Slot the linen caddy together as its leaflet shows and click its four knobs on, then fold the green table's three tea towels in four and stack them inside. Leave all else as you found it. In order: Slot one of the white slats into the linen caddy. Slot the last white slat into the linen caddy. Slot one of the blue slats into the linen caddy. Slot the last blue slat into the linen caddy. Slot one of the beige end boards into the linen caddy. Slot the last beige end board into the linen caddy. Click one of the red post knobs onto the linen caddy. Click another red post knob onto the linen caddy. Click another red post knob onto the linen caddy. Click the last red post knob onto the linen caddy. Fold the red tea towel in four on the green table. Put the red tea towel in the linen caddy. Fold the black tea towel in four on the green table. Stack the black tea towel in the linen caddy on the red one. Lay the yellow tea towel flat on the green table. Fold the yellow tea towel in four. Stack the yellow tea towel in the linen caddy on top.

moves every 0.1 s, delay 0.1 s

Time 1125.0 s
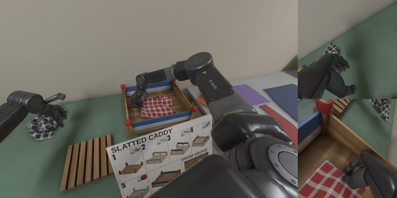C546 R484646371533594507408534481000t515537625i522550626m509551626r487547622l472549609e546554338 L379631333512596476544474414050t515486624i521421625m504421625r487420622l472418609e377579244 E472545

hold
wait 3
R502499499
hold
R501499499
hold
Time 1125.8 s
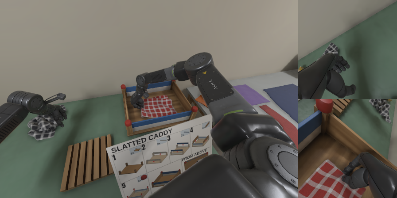C546 R484647371533594507408534481000t515537625i522550626m509551626r487547622l472549609e546555338 L379631333512596476544474414050t515486624i521421625m504421625r487420621l472418609e377579244 E472545

hold
R500498499t504534483i497481491m496490494r500502500l500502500
R500497499500500501500t502517493i499497498m496499497r500508500l499507501
R500496499t500497499i499511500m497511500r500517500l499517501
R500496499500500502500t501489500i500516500m499515500r500518500l500518500
R500496499t500486500i499515499m499515500
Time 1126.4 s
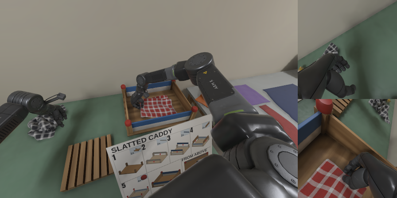C546 R484646371532594507408533481004t515538623i521555626m504557625r487558622l471560610e547555338 L379631333512596476544474414050t515486624i521421625m504421625r487420621l472418609e377579244 E472545

R500497499500500501500t500489501m500508500l501507499
R500497499500500501500t500497500i500503500m500502500
hold
hold
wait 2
R501494499499500501500m500501500r500501500
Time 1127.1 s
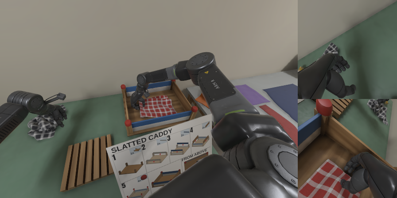C546 R484645371530595507407531481026t515526624i521567625m504567625r487567622l472570609e548554338 L379631333512596476544474414050t515486624i521421625m504421625r487420621l472418609e377579244 E472545

R501487499499500503500t500499500i500501500m500502500r500502500l500501500
R501479499499500506500
R502474499499500507500t500497500i500502500m500502500r500502500l500502500
R505470499499504507500t500498500i500502500
R507468499499507507500t500498500i500502500m500502500r500502500l500502500
